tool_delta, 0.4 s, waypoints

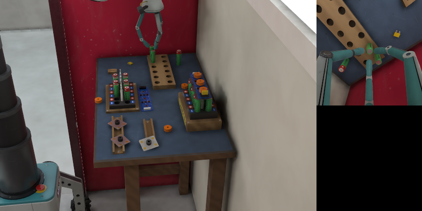R -25 709 1533, 0 100 0, -48 0 88, 25, tips 0 -19 199, 16 9 199, -17 9 199. Camera 804, 0 55 84, 100 1 0

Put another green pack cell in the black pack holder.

R501499526500500500501t500499500i501500500m499500500
